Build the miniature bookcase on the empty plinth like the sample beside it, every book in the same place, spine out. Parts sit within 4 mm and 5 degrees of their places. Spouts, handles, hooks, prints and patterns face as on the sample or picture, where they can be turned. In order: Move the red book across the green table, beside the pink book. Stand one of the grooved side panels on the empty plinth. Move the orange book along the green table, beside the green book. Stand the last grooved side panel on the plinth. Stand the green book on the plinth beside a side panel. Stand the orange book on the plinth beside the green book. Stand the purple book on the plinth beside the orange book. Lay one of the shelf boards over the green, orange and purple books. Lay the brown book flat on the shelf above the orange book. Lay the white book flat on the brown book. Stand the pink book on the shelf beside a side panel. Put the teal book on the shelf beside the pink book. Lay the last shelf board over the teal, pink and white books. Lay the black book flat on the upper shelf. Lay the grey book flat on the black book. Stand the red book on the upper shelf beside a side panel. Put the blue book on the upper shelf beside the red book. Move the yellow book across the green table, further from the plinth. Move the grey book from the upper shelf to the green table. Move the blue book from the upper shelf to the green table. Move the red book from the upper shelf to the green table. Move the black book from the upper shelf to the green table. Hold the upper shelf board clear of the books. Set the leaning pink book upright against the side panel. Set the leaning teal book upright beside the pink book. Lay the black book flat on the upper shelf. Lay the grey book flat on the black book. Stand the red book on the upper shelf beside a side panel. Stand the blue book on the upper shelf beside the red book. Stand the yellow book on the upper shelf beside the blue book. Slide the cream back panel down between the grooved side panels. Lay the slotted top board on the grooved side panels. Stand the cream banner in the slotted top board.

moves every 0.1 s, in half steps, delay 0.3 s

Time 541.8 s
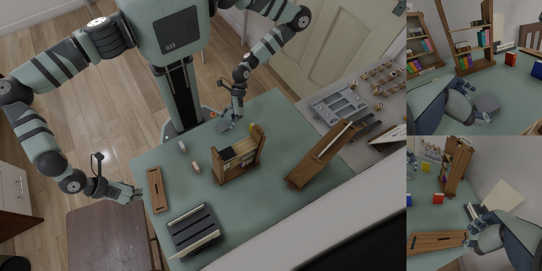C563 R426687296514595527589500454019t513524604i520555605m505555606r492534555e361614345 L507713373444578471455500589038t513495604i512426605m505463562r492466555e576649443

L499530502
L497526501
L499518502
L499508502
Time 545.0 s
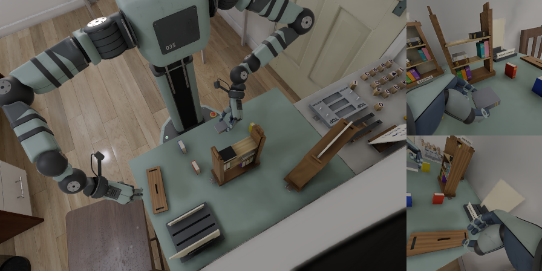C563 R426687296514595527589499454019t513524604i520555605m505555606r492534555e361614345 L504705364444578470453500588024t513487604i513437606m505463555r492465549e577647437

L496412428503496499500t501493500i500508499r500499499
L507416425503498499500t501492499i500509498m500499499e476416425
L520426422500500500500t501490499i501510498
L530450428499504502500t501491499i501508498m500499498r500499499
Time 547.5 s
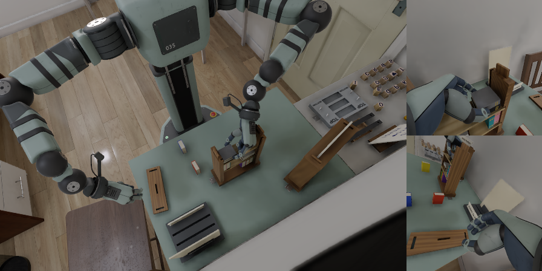C563 R426687295514595527589499454019t513524604i520555605m505555606r492534555e361614345 L508674323439573471456499590024t513487604i513437605m505463555r492465549e575622408

Lt501486498i501514498
Rt500497501i500505501m500497498
Rt500486502i498516502m499487488
Rt500475501i495527501m499480471
Rt500471498i496527498m500484466
Rt500478497i495519496m501494472
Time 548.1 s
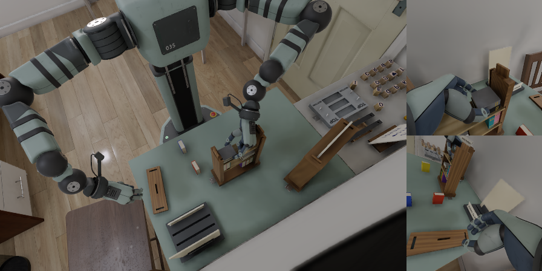C563 R426687295514595527589500454019t513523605i520555606m505555605r492534555e361614345 L508674323439573471456499590024t513486604i512438606m505462553r492464547e575622408

Rt500487497i496509497m501500486
Rm500500494
Rm500501496
hold
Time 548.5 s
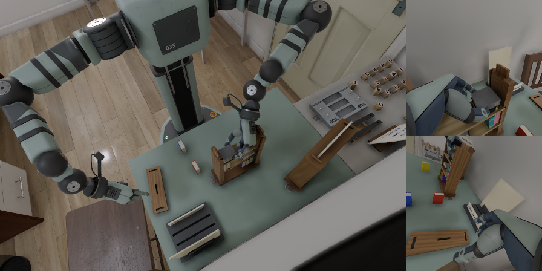C563 R426687295514595527589500454052t512495605i516583606m505535570r492534555e361614345 L508674323438573471456499590024t513486604i512438606m505462553r492464547e575622408

Rt500506501i500498500 Lt501489499i502510498
Rt500509501i500494501 Lt500496500i500503500
Rt500512501i500492501 Lt500501500i500499500
Rt500506500i500492501
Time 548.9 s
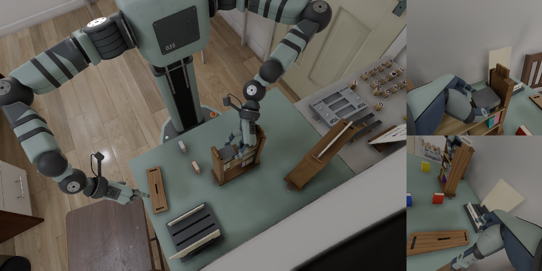C563 R426687295514595527589500454061t512489603i513589604m505537563r492534555e361614345 L508674323438573471456499590024t513486604i512438606m505462553r492464547e575622408

Rt500505500i500493500 Lt500501500i500499500
Rt500504500i500494500 Lt500501500i500499500
Rt500502500i500499500 Lt500503500i500497500
Rt500508500i500494500m500500499 Lt500506500i500492500m500501503r500501502
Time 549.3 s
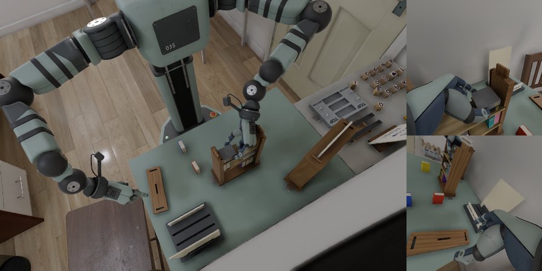C563 R426687295514595527589500454046t513501604i513581605m505537563r492534555e361614345 L508674323439573471456499590026t513488605i512436606m505462553r492464547e575622408

Rt500501500i500498500m500499500 Lt500508500i500490500m500501506r500502505
Rt500504500i500494500 Lt500505500i501493500m500502506r500502506
Rt500498500i500501500 Lm500501506r500501505
Lt499500500m500500504r500500504
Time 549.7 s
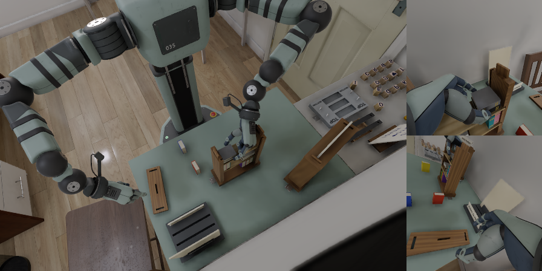C563 R426687295514595527589500454037t513506604i513574605m505537562r492534555e361614345 L508674323439573471456499590033t513492605i512431606m505463554r492465548e575622408

Rm500501500 Lt500499500
hold
Lm500500501
hold
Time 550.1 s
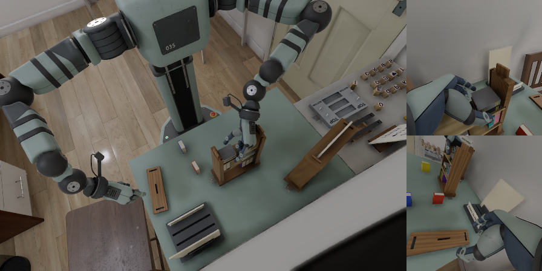C563 R426687295514595527589500454037t513505604i513573605m505536563r492534555e361614345 L508674323439573471456499590038t513496605i513426606m505464561r492466555e575622408

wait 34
R503498504 L501498503
R510500507500504500500 L501488503e501504503
R520502515500508500500 L504474505
R538506526498512499500 L516460513500504496500
R557508538498520499500 L528446519500510491500
R575512547500528500500 L549434527501514485500
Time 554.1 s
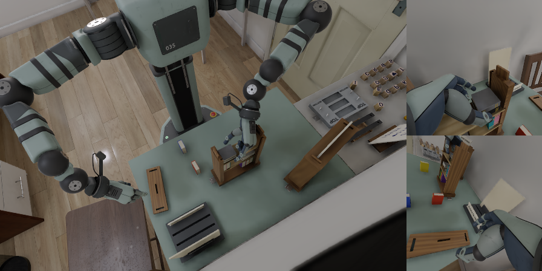C563 R427687296515595527588500453038t513505604i513573605m505537563r492534555e361614345 L508673322438573471456499590037t513495605i513426606m505464562r492466555e575622408

R591516555500532500500 L568426535502520479500
R598518559500534500500e531508466 L581436544502522479500
R598518559500534500500e545512456 L585454553503524481500
R597520561500536500500 L592484563502524483500
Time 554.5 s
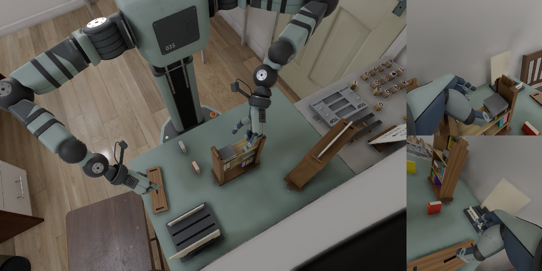C563 R442690304519595524578499438038t513505604i513573605m505537563r492534555e360615345 L517660327443579476464502593037t513495605i513426606m505464562r492466555e578613414

R592520556498534499500 L592516570500520487500
R577528546498528499500 L589542572499518488500
R558534536498522499500 L582556571500516491500
R532532521500512500500 L579562570500514491500
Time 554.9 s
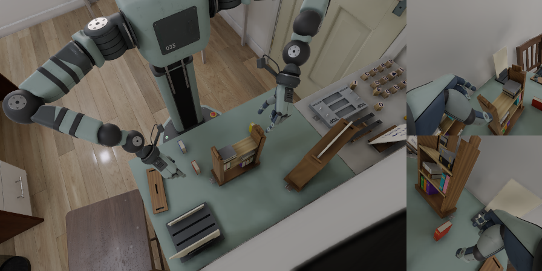C563 R463695317525595519560500420038t513505604i513574605m505537563r492534555e370617336 L536654339451586486481505598037t513495605i513426606m505464562r492466555e583607431

R510526507500506500500 L577560569500516491500
R499514502 L580558568503516490500
L581556566504514488500
L581558566505514487500
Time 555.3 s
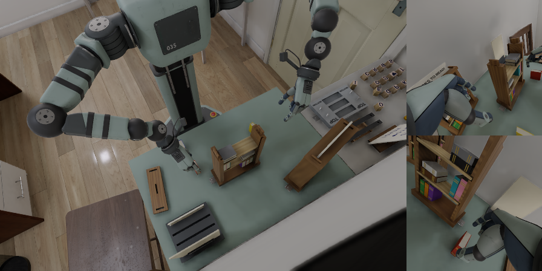C563 R474701323527595515549500413038t513505604i513574605m505537563r492534555e387621327 L553664353455589491491506599037t513495605i513426606m505464562r492466555e584612450

L580556563505516487500
L574548558504514488500
L560538549503512490500
L541526534502508492500
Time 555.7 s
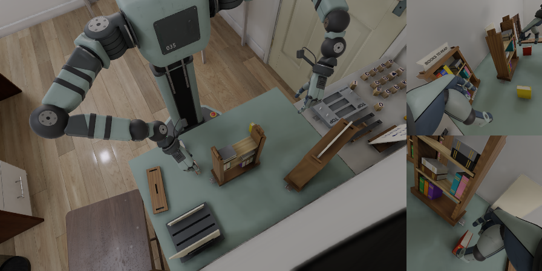C563 R474703324527595514548500412038t513505604i513574605m505537563r492534555e388622327 L573679370463593499505503600037t513495605i513426606m505464562r492466555e582615459

L521514520501504494500
L509506509502502496500
R497500501
hold
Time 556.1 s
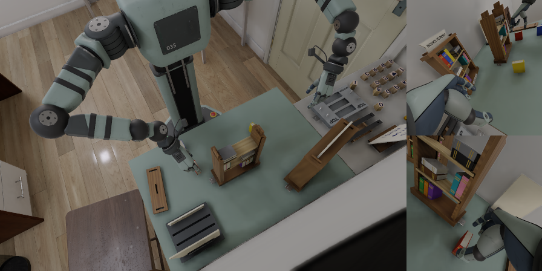C563 R474703323527595514548500412038t513505604i513574605m505537563r492534555e388622327 L586687379469595503513501599037t513495605i513426606m505464562r492466555e582616461

hold
hold
hold
R496498500
L496496500
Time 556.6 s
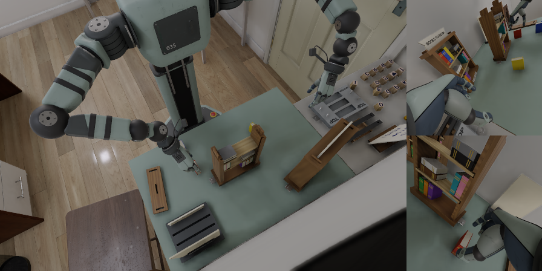C563 R474703323527595514548500412038t513505604i513574605m505537563r492534555e388622327 L586688380470595504513500599037t513495605i513426606m505464562r492466555e582616461

hold
R497500501
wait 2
R497506501
R497514501
R498524499
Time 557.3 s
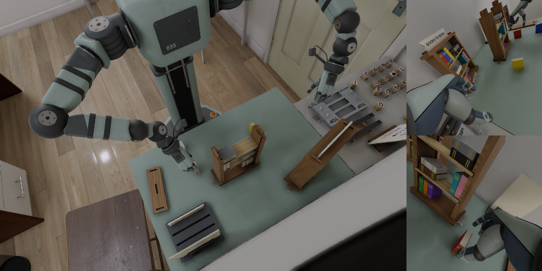C563 R474703323527595514548499412038t513505604i513574605m505537563r492534555e387622327 L586687380470595504513500599037t513495605i513426606m505464562r492466555e582616461

R498530499498498499500
R497526501
R497518501
R498508499 L497498501
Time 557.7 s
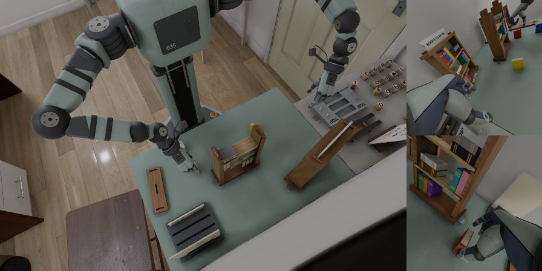C563 R474706323527595514548500412038t513505604i513574605m505537563r492534555e388623327 L586687380470595504513500599037t513495605i513426606m505464562r492466555e582616461

R497502501
hold
hold
Rt500502500i500498500
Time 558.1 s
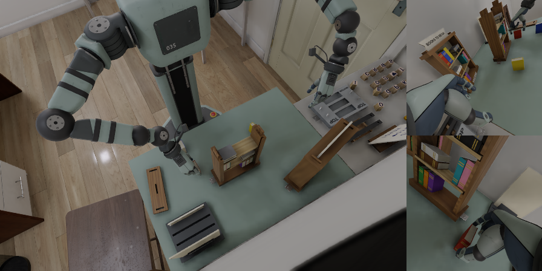C563 R474710323527595514549499413038t513505604i513574605m505537563r492534555e389626327 L586687380470595504513500599037t513495605i513426606m505464562r492466555e582616461

Rt500505500i500495500
Ri500495500
Rt500504500i500495500
Rt500504500i500495500
Rt500504500i500495500
Rt500504500i500495500
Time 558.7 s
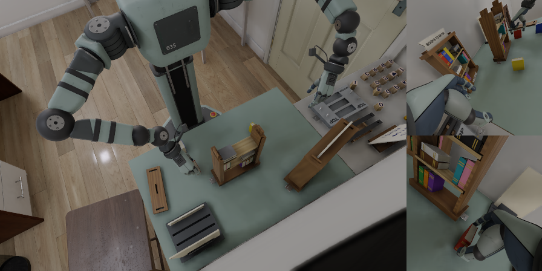C563 R474710323527595514549499413032t513508604i513570605m505537563r492534555e388626327 L586687380470595504513500599037t513495605i513426606m505464562r492466555e582616461

Rt500504500i500495500
Rt499500500i500499500
Rt500505499i500495499m500500499
Rt501510498i501491498m500500497r500500498
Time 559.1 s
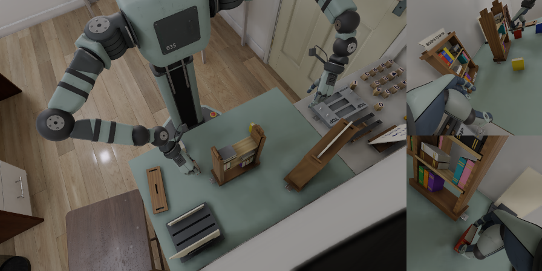C563 R474710323527595514549499413026t513512605i513564605m505537563r492534555e388626327 L586687380470595504513500599037t513495605i513426606m505464562r492466555e582616461

Rt501513498i501488498
Rm500500497r500500497
Rt501513498i501487498m500500497
R499496502r500500498
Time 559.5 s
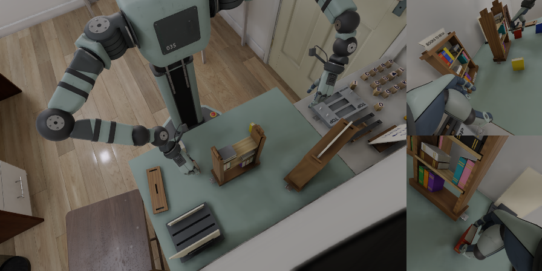C563 R474710323527595514549499413024t513513604i513563605m505537561r492534554e388626327 L586687380470595504513500599037t513495605i513426606m505464562r492466555e582616461

R499486502m500500497r500500498e497496501
R502470505r500500498e499490502
R511444517502504501500e513472493
R523420530503506504500m500500498r500500498e539452482
R534408542504508505500 Le502508496
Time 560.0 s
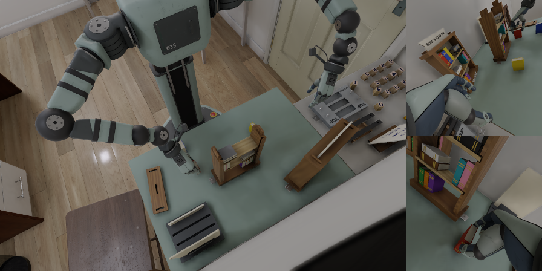C563 R474709323527595514549499413023t513514604i513562605m505537557r492534551e388626327 L586687380470595504513500599037t513495605i513426606m505464562r492466555e582616461

R542398549504510505500
R548394547504510506500m500501498r500501498
R555392542502510505500
R569402531
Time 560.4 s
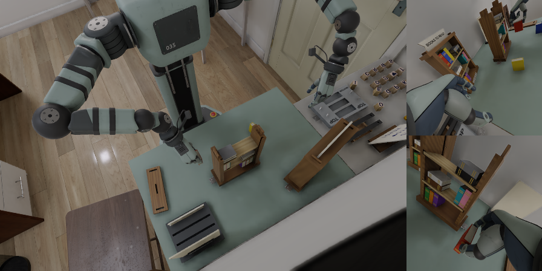C563 R479694329527595515545502411023t513514604i512562605m505537555r492534549e396616324 L586687379470595504513500599037t513495605i513426606m505464562r492466555e582617461

R585416519499502502500e593412538
R598442498498496499500r500501499e572450530
R607466480496490495500
R600488471496490494500
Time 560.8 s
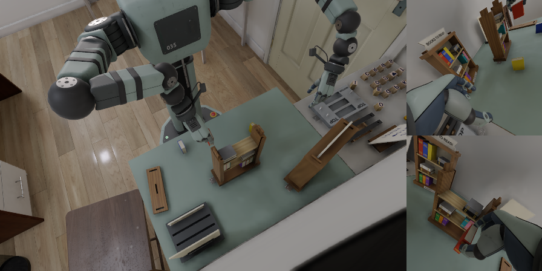C563 R492671338525596515540504408024t513514604i512562605m505538553r492535547e422593325 L586687380470595504513500599037t513495605i513426606m505464562r492466555e582617461

R587502470496490494500
R557512482
R527518491497498496500
R508512497
